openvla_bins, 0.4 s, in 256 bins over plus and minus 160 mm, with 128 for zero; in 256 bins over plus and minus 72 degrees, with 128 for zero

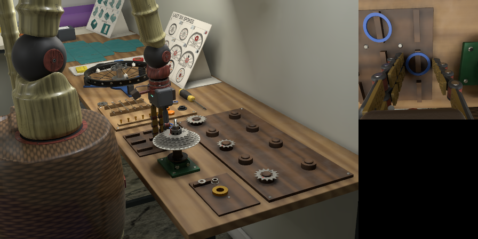R -52 60 1574, 5 92 38, 41 33 -85, 51. Camera 1487, -6 -92 -38

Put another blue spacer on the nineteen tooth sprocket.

129 128 128 128 128 128 75
